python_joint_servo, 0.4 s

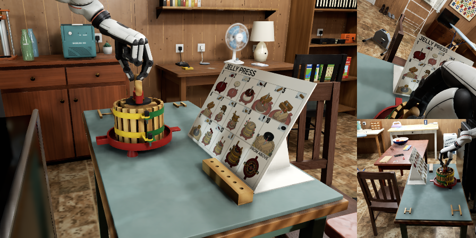R joints -5 8 101 -49 48 47, 691 -17 241, 8 -2 -100, 84 -54 8, 8, tips 21 52 176, 34 83 178, 9 81 177, -15 62 79, -31 60 72. Torso joints 400. Base. Camera 354 -974 414, 44 84 -31, 89 -46 0
arm.servo_j([-0.085, 0.134, 1.767, -0.850, 0.834, 0.817])
arm.gripper.move(0.008)
arm.move_thumb(0.021, 0.052, 0.176)
arm.move_index(0.034, 0.083, 0.178)
arm.move_middle(0.009, 0.081, 0.177)
arm.move_ring(-0.015, 0.062, 0.079)
arm.move_little(-0.031, 0.060, 0.072)
torso.move(0.400)
base.move(0.000, 0.000, 0.000)

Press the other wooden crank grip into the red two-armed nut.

arm.servo_j([-0.085, 0.129, 1.763, -0.848, 0.840, 0.810])
arm.gripper.move(0.012)
arm.move_thumb(0.021, 0.051, 0.176)
arm.move_index(0.035, 0.085, 0.179)
arm.move_middle(0.008, 0.084, 0.178)
arm.move_ring(-0.014, 0.061, 0.079)
arm.move_little(-0.031, 0.060, 0.073)
